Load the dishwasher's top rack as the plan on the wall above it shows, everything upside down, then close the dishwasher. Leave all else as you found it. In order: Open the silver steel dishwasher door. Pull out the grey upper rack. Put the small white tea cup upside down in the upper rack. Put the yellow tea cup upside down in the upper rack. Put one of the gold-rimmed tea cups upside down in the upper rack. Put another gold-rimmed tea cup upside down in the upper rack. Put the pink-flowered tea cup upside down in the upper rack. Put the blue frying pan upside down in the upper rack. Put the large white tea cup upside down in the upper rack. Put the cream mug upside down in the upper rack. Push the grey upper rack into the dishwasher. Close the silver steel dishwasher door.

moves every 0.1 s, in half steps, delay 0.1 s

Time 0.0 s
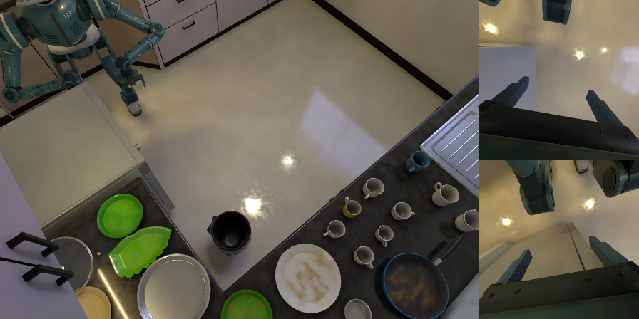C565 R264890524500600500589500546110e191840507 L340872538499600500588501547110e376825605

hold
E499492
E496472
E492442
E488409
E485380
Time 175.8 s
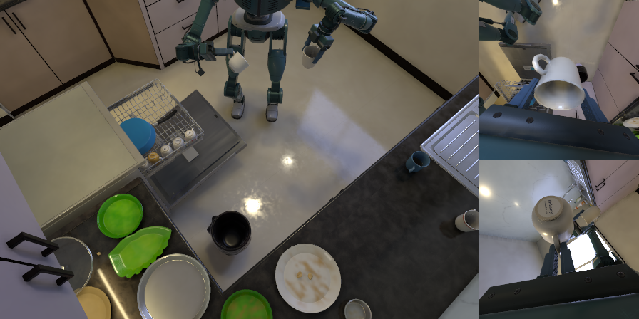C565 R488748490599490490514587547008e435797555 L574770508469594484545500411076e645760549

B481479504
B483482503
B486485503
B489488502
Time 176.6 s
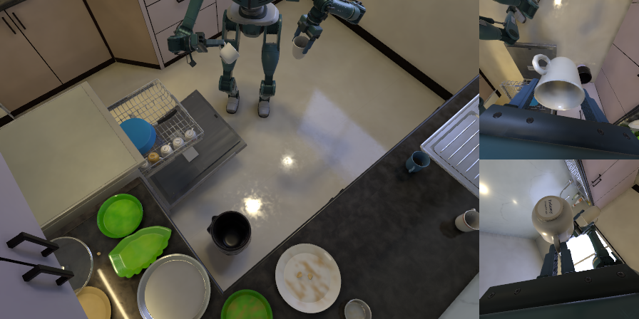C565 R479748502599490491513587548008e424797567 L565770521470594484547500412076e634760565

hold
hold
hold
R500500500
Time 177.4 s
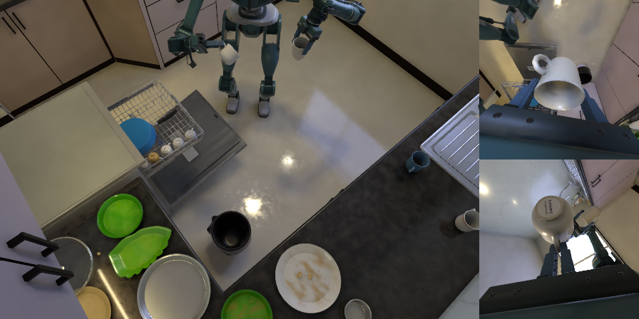C565 R479750502599490491513587548008e424798568 L565772521470594484547500412076e634761565

R500536500e500538500 L500536500e500538500
R499544502e502544501 L502544501e500542503
R500552500e502548504 L502552501e504544505
R500550500e502546504 L500548500e502544504
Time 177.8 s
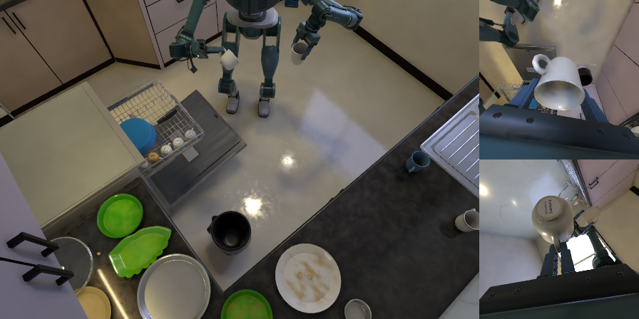C565 R479759502599490491513587548008e423806568 L565781521470594484547500412076e634770565

R502544501e502542501 L499542502e502542501
R499536502e501538498 L499534502e498538499
R500538500e500540500 L500536500e500538500
R500538500e498540499 L500538500e500540500
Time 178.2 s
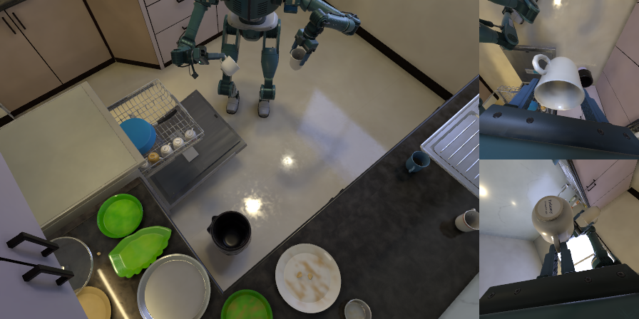C565 R479769502599490491513587548008e424818568 L565791521470594484547500412076e634780566

R500540500e500542500 L502540501e500542500
R499540502e500542500 L502542501e500542500
R500540500e500542500 L500540500e500542500
R500540500e501542498 L500538500e500540497
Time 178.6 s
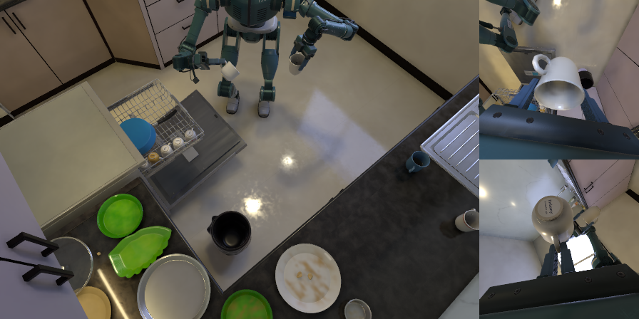C565 R479777502599490491513587548008e424824568 L565800521470594484547500412076e634787566

R500542500e501542498 L500540500e498542499
R500540500e500542500 L500540500e500542500
R500542500e500542500 L500542500e500542500
R500540500e500542500 L499540502e500542500
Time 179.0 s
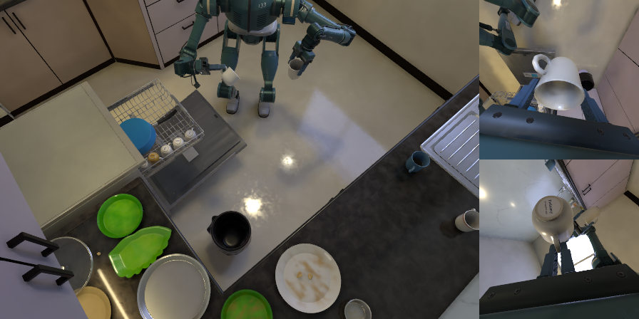C565 R479786502599490491513587548008e424833568 L565808521470594484547500412076e634796566

R500542500e500544500 L500542500e500542500
R500544503e500544500 L500542500e500544500
R499542502e500544500 L502540501e498544499
R500542500e500544500 L502542501e500544500
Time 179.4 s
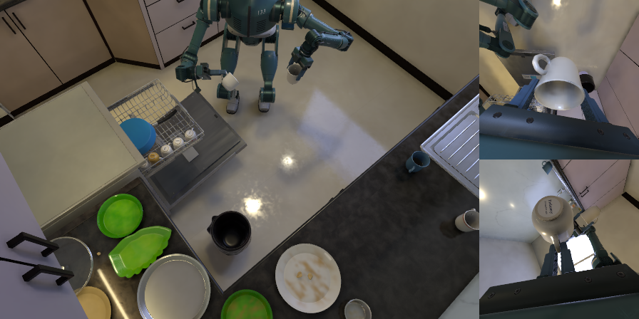C565 R479796502599490491513587548008e424843568 L565818521470594484547500412076e634805566

R500542500e501544498 L500542500e500544500
R500544500e502544501 L500544500e500544500
R500540500e500542500 L499540502e500542500
R500544500e500544500 L499542502e500542500
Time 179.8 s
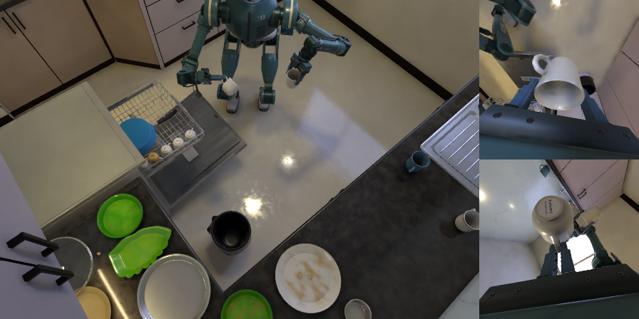C565 R479806502599490491513587548008e424854568 L565828521470594484547500412076e634817566

R500544500e500544500 L500542500e500544500
R500542500e500542500 L500540500e498544499
R502538501e501540498 L500538500e498542499
R500536500e501540498 L500536500e498540499
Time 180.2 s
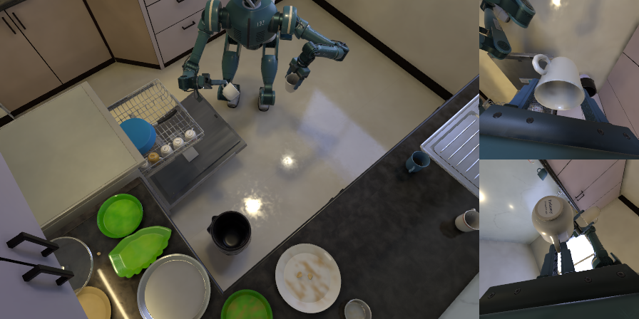C565 R479814502599490491513587548008e424861568 L565836521470594484547500412076e634824566

R500530500e501538496 L500530500e498538496
R500522500e498528496 L500520500e496530495
R499512502e500516497 L500512500e500518497
R499504502
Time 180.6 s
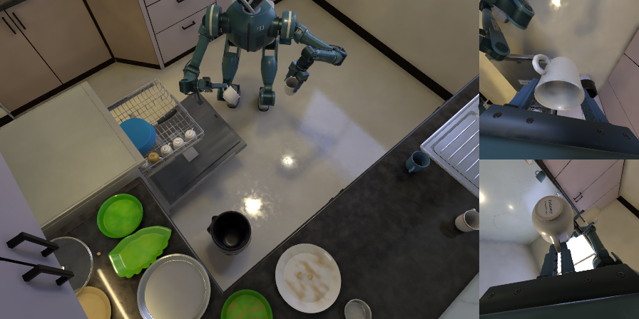C565 R479820502599490491513587548008e423869567 L565842521470594484547500412076e633832565

hold
hold
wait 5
R493502500500502503500
R473510500501504513500
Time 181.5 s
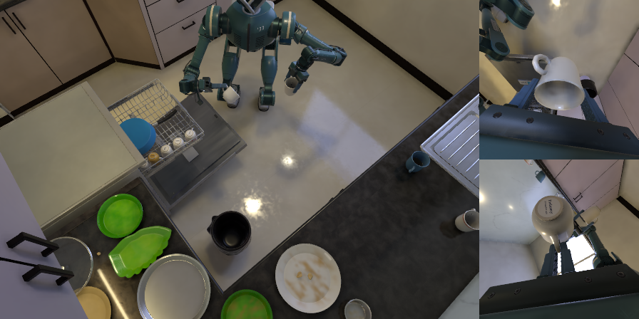C565 R479820502599490491513587548008e423869568 L565842521470594484547500412076e634832565

R447520501501508523500
R417532502500514534500
R394542502500518544500
R382546503499520552500
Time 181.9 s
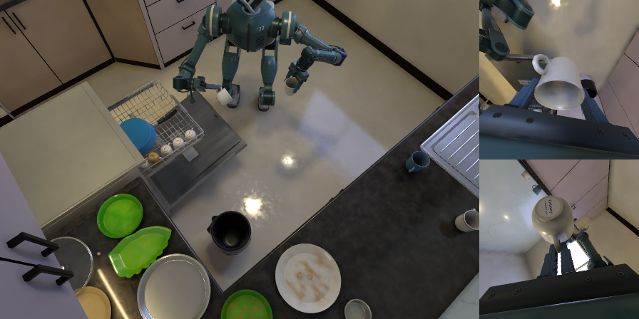C565 R468824502599506485502588548008e415866570 L565842521470594484547500412076e634832565

R378546500501520553500
R376546501501520553500
R373546501501520553500e438450541
R372546503501520553500
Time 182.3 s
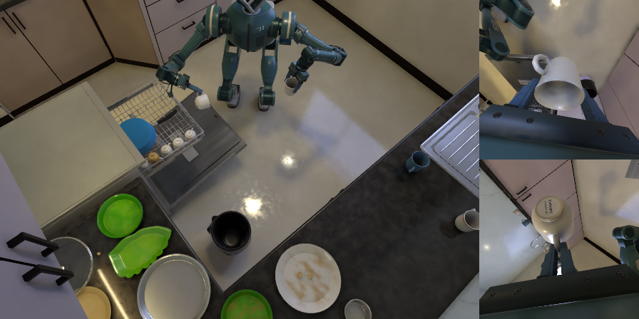C565 R439835503584546470473582551008e397853580 L565842521470594484547500412076e634832565

R372544503501522553500
R370542502499522552500
R369542503498520553500
R369542503501520553500
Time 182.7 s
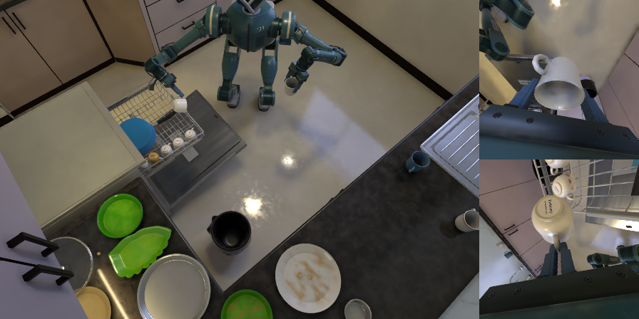C565 R412844504555573460453567557008e388845588 L565842521470594484547500412076e634832565

R368538505501520553500
R368538505501520553500
R368538505500522554500
R366536504500522554500
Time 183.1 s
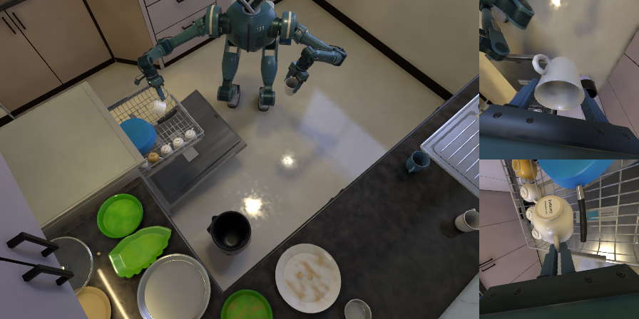C565 R387852505522587456441548565008e385841593 L565842521470594484547500412076e634832565

R365534505501520553500
R366532507501520553500
R369532506498522553500
R372532506498520550500
